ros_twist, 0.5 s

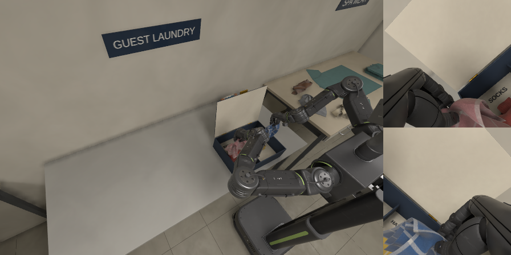R 462 -38 282, 5 0 -100, 100 0 5, 0, tips 12 28 104, 19 40 105, 4 42 106, -11 38 102, -23 60 92. L 453 238 284, 5 0 -100, -100 0 -5, 0, tips 12 -30 104, 18 -44 106, 4 -41 106, -10 -39 103, -23 -39 92. Base. Camera 67 808 1116, 55 -33 -77, -46 -88 5

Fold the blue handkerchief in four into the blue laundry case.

right_twist: {linear: {x: -0.019, y: 0.003, z: -0.061}, angular: {x: 0.00, y: 0.00, z: 0.00}}
right_gripper: {position: 0.000}
right_thumb: {thumb_x: 0.000, thumb_y: 0.000, thumb_z: 0.000}
right_index: {index_x: 0.000, index_y: 0.000, index_z: 0.000}
right_middle: {middle_x: 0.000, middle_y: 0.000, middle_z: 0.000}
right_ring: {ring_x: 0.000, ring_y: 0.000, ring_z: 0.000}
right_little: {little_x: 0.000, little_y: 0.000, little_z: 0.000}
left_twist: {linear: {x: 0.000, y: 0.000, z: 0.000}, angular: {x: 0.00, y: 0.00, z: 0.00}}
left_gripper: {position: 0.000}
left_thumb: {thumb_x: 0.000, thumb_y: 0.000, thumb_z: 0.000}
left_index: {index_x: 0.000, index_y: 0.000, index_z: 0.000}
left_middle: {middle_x: 0.000, middle_y: 0.000, middle_z: 0.000}
left_ring: {ring_x: 0.000, ring_y: 0.000, ring_z: 0.000}
left_little: {little_x: 0.000, little_y: 0.000, little_z: 0.000}
cmd_vel: {linear: {x: 0.000, y: 0.000}, angular: {z: 0.000}}
